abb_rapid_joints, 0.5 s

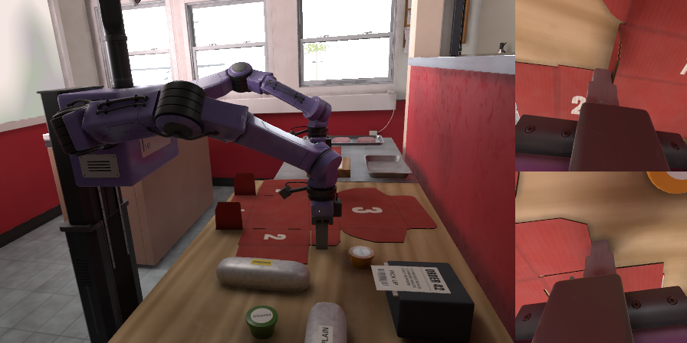R joints 103 19 46 67 -40 -72 53, 608 -171 832, 0 0 -100, 3 -100 0, 0. L joints 112 31 49 76 -38 -78 56, 598 217 900, 0 -4 -100, 3 -100 4, 0. Torso joints 729. Base. Camera 605 -975 1264, -17 94 -29, 99 16 -6
T_ROB_R: MoveAbsJ [103.3,19.1,46.3,66.9,-39.6,-72.0,53.1], vmax, fine, tool0;
T_ROB_R: g_MoveTo 0.0;
T_ROB_L: MoveAbsJ [111.8,30.6,48.5,75.8,-38.1,-78.4,56.0], vmax, fine, tool0;
T_ROB_L: g_MoveTo 0.0;
Set_torso [729.0];
Set_base [0.0,0.0,0.0];

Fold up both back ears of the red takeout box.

T_ROB_R: MoveAbsJ [103.0,19.1,46.4,66.6,-39.6,-71.8,52.9], vmax, fine, tool0;
T_ROB_L: MoveAbsJ [100.5,31.1,55.3,72.8,-34.5,-64.8,44.6], vmax, fine, tool0;
T_ROB_L: g_MoveTo 0.3;
